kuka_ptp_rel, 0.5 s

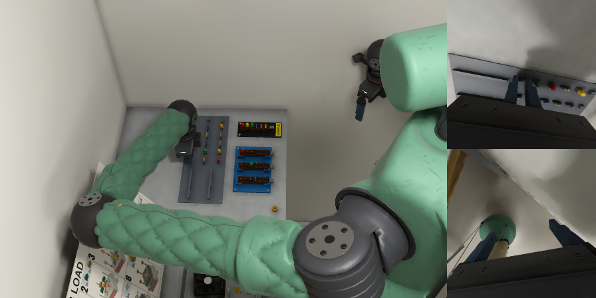R joints -19 28 16 131 35 -113 7, 424 -465 978, 1 1 -100, 1 -100 -1, 110. L joints 69 21 -102 84 71 -69 -73, 762 -12 877, 0 0 -100, 62 -78 0, 15. Torso joints 922. Base. Camera -105 630 2359, 44 -40 -80, -73 -68 -6

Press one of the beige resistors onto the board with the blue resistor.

L: PTP_REL {A1 1.16, A2 0.68, A3 0.67, A4 2.37, A5 0.45, A6 -1.66, A7 1.10}
L: GRIP(8.8)
